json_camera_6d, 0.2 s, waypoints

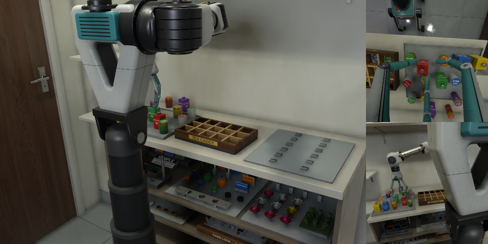R -138 -71 1555, 5 93 35, -47 -29 84, 57, tips 0 -35 199, 30 17 200, -30 18 199. Base. Camera 604, -4 -93 -36
{"arm": {"position": [-0.138, -0.071, 1.555], "rotation": [-0.883, 0.208, -0.422, -0.467, -0.289, 0.836], "gripper": 0.057, "thumb": [0.000, -0.035, 0.199], "index": [0.030, 0.017, 0.200], "middle": [-0.030, 0.018, 0.199]}, "base": [0.000, 0.000, 0.000]}

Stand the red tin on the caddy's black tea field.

{"arm": {"position": [-0.128, -0.083, 1.556], "rotation": [-0.819, 0.241, -0.520, -0.571, -0.262, 0.778], "gripper": 0.057, "thumb": [0.000, -0.035, 0.199], "index": [0.030, 0.017, 0.200], "middle": [-0.030, 0.018, 0.199]}, "base": [0.000, 0.000, 0.000]}
